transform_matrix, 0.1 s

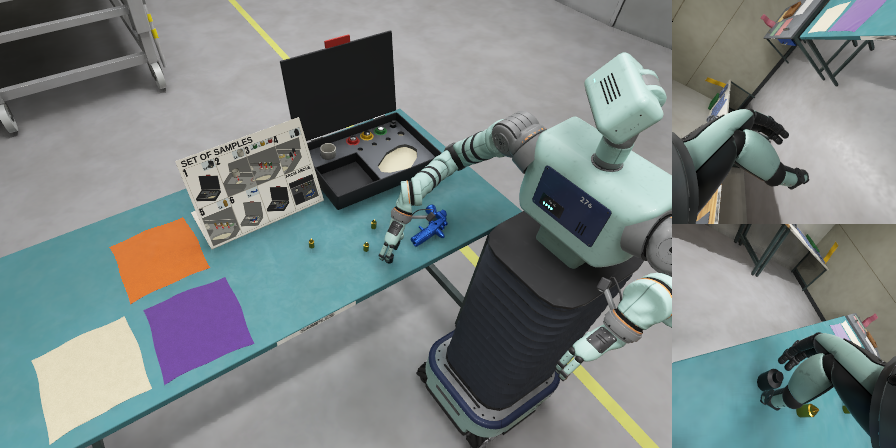R 361 -299 40, 1 -3 -100, 92 38 0, 43, tips 13 12 105, 18 67 105, 3 67 105. L 359 272 303, 0 0 -100, -100 0 0, 50, tips 13 -8 105, 18 -71 105, 4 -71 105. Base. Camera 969 376 1180, -34 -57 -75, -85 52 0
right matrix: -0.383 0.923 0.013 0.361 0.923 0.384 -0.027 -0.299 -0.029 0.001 -1.000 0.040; gripper: 0.043; thumb: 0.013 0.012 0.105; index: 0.018 0.067 0.105; middle: 0.003 0.067 0.105
left matrix: 0.001 -1.000 -0.001 0.359 -1.000 -0.001 0.000 0.272 0.000 0.001 -1.000 0.303; gripper: 0.050; thumb: 0.013 -0.008 0.105; index: 0.018 -0.071 0.105; middle: 0.004 -0.071 0.105
base: 0.000 0.000 0.000

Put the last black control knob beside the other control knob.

right matrix: -0.383 0.924 0.013 0.360 0.923 0.383 -0.027 -0.299 -0.030 0.002 -1.000 0.030; index: 0.018 0.066 0.105
left matrix: 0.001 -1.000 -0.001 0.359 -1.000 -0.001 0.000 0.272 0.000 0.001 -1.000 0.304; index: 0.018 -0.070 0.105
